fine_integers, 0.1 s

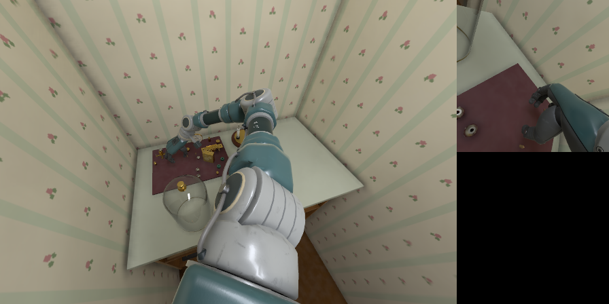R 470 -477 78, 11 -10 -99, 69 73 0, 46, tips 15 16 124, 24 77 125, 6 78 126, -10 40 66, -21 39 59. Base. Head -73 49. Camera 76 -81 694, 20 -63 -75, -95 -30 0
47013,-47744,7765,11093,27863,-801,4611,1490,1636,12424,2376,7731,12497,588,7762,12553,-976,4041,6608,-2136,3903,5940,0,0,0,-12660,8503

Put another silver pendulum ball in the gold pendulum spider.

43918,-46799,7733,8598,28677,-649,4602,1498,1698,12423,2373,7699,12495,584,7679,12549,-982,4026,6537,-2096,3869,5910,3,0,3,-12655,8502
